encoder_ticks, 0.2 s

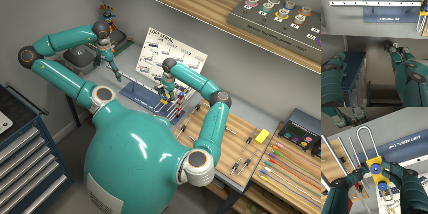R joints 105 12 -72 78 90 -91 12, 396 143 151, -1 0 -100, 24 97 -1, 31, tips 0 -25 146, 12 23 146, -12 24 147. L joints 93 130 -51 135 -50 100 -55, 215 377 334, 0 0 -100, 0 -100 0, 126, tips 0 75 145, 12 -74 147, -12 -74 147. Torso joints 466. Base. Camera -361 -315 1186, 52 34 -78, 60 -80 6
3240,2180,1227,2937,3075,1011,2183,31,0,-25,146,12,23,146,-12,24,147,3112,3528,1470,3586,1479,3182,1423,126,0,75,145,12,-74,147,-12,-74,147,466,0,0,2048

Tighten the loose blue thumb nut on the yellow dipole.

3245,2179,1221,2934,3079,1013,1870,32,0,-25,146,12,24,146,-12,24,146,3111,3528,1469,3587,1479,3181,1423,126,0,75,145,12,-74,147,-12,-74,147,466,0,0,2048
